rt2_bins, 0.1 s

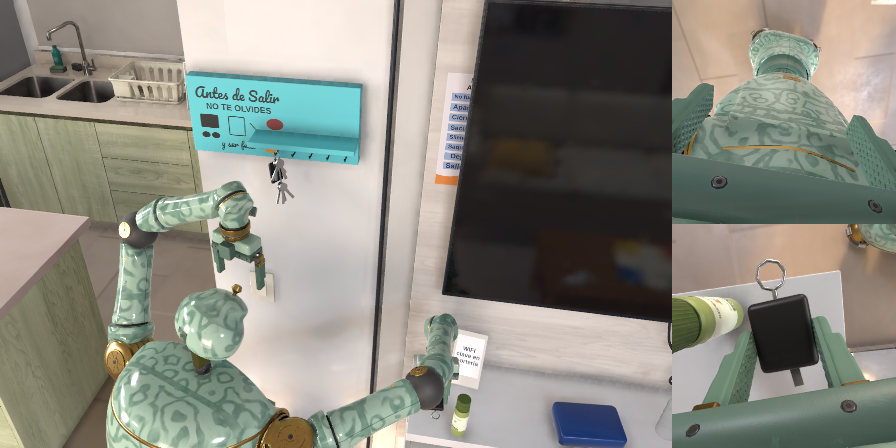R 534 -385 97, -30 -15 -94, -44 90 0, 47. L 280 56 522, 0 0 -100, 0 -100 0, 110. Camera -525 -694 1404, 71 43 -56, 52 -85 1

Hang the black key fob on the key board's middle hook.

0 130 128 138 130 121 140 169 128 128 128 128 128 128 0
